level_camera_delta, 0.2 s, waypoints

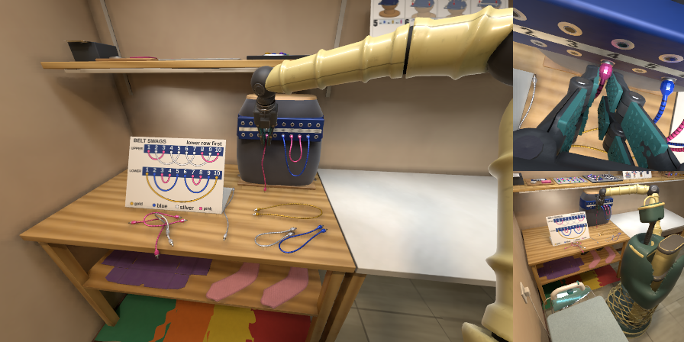R 40 218 696, 6 88 46, 99 0 -13, 12. Head -9 28. Camera 1290, 0 47 88, 100 0 0

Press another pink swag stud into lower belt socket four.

R500500502501500500510 E503503
